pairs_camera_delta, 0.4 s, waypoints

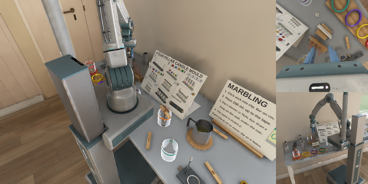R -67 -260 1146, 3 76 65, -99 -8 14, 41. Base. Camera 784, -2 -76 -65

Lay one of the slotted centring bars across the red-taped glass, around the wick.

position x=+118 y=+42 z=-78 rotation rx=+0.5 ry=+16.8 rz=+14.3 | base forward=+0 left=+0 turn_left=+0.0
